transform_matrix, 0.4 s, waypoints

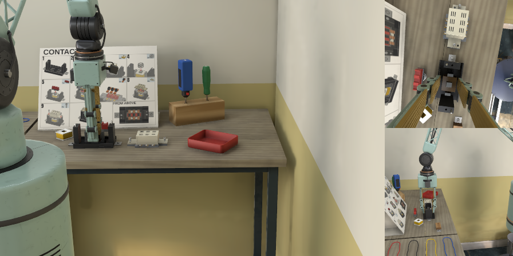R 404 -583 46, 0 0 -100, -65 76 0, 52. Base. Camera -1022 542 637, 63 -71 -31, -75 -66 -2
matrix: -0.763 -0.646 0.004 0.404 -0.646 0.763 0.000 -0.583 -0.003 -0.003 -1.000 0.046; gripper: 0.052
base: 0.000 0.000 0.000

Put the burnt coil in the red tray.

matrix: -0.762 -0.647 0.005 0.404 -0.647 0.762 0.000 -0.583 -0.004 -0.004 -1.000 0.050; gripper: 0.027
